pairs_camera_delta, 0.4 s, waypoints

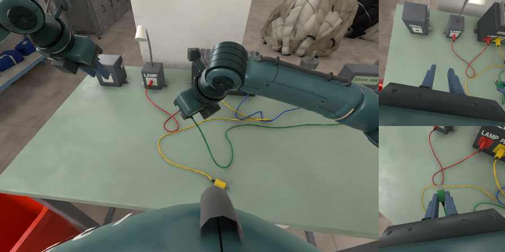R -2 -35 489, -30 29 91, 79 -45 41, 16. L -238 -140 480, 13 21 97, 97 19 -17, 30. Base. Head 7 48. Camera 1275, 0 -67 -74

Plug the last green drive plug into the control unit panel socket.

R: position x=+97 y=-75 z=+51 rotation rx=+0.9 ry=+19.0 rz=+21.6 grip=-16 | L: position x=+0 y=+0 z=+0
